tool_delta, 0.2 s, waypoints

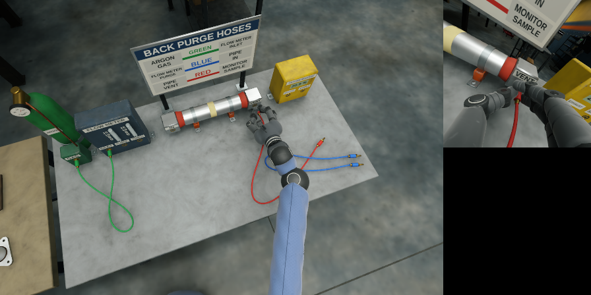R 140 920 542, -22 38 90, 82 -42 38, 0, tips 0 -10 175, 15 1 174, -15 16 179. Base. Camera 992, -1 92 38, 100 1 0

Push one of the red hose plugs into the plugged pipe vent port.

R502500502t500524487i500487493m500470485 B500500500
